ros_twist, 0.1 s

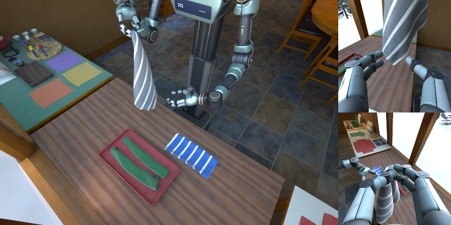R 504 -70 1363, 53 74 -41, 84 -54 10, 0, tips 0 -5 143, 12 6 145, -12 3 145. L 464 129 1051, 29 -92 -25, -95 -30 0, 49, tips 0 34 146, 12 -33 147, -12 -33 147. Base. Camera 981 510 1724, -49 -38 -78, -61 79 0

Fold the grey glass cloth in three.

right_twist: {linear: {x: -0.007, y: 0.001, z: 0.005}, angular: {x: 0.38, y: 0.46, z: -0.24}}
right_gripper: {position: 0.000}
right_thumb: {thumb_x: 0.000, thumb_y: 0.000, thumb_z: 0.000}
right_index: {index_x: 0.000, index_y: 0.000, index_z: 0.000}
right_middle: {middle_x: 0.000, middle_y: 0.000, middle_z: 0.000}
left_twist: {linear: {x: 0.000, y: 0.000, z: 0.000}, angular: {x: 0.00, y: 0.00, z: 0.00}}
left_gripper: {position: 0.050}
left_thumb: {thumb_x: 0.000, thumb_y: 0.000, thumb_z: 0.000}
left_index: {index_x: 0.000, index_y: 0.000, index_z: 0.000}
left_middle: {middle_x: 0.000, middle_y: 0.000, middle_z: 0.000}
cmd_vel: {linear: {x: 0.000, y: 0.000}, angular: {z: 0.00}}
